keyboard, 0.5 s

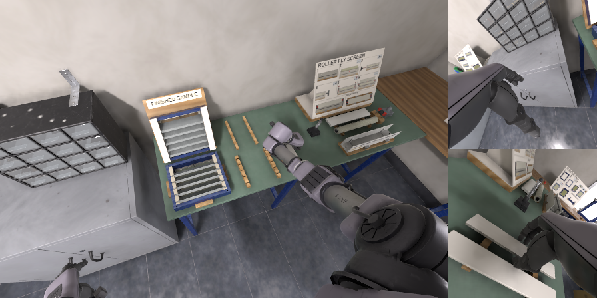R 344 863 557, 4 100 2, 95 -4 32, 37, tips 15 21 124, 23 73 126, 5 73 125, -11 40 66, -27 38 59. L -378 671 -27, 0 100 0, 74 0 -67, 96, tips 15 12 123, 26 -105 124, 5 -106 125, -16 -106 122, -40 -102 103. Base. Head -48 58. Camera 887, 0 85 53, 100 0 0

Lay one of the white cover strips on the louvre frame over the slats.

R> x25 thumb 0 3 0 index -2 -11 0 middle 0 -9 0
